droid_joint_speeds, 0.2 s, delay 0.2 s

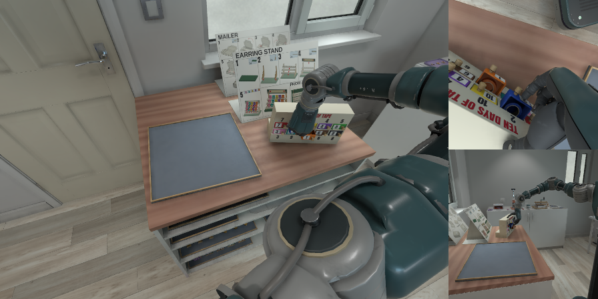R joints 60 117 -83 99 -87 58 37, 253 -669 951, 46 -61 -64, -38 52 -76, 48, tips 14 0 124, 15 82 126, 7 43 74, -10 40 66, -21 39 59. Torso joints 701. Base. Head -50 48. Camera 99 -63 1421, 43 -51 -74, -77 -64 0

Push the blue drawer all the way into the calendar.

[-0.01, 0.04, 0.01, 0.08, -0.14, -0.09, 0.12, 0.68, 0.002, 0.022, -0.002, 0.000, 0.000, 0.000, 0.000, 0.000, 0.000, 0.000, 0.000, 0.000, 0.000, 0.000, 0.000, 0.000, 0.000, 0.000, 0.00, 0.00, 0.00]
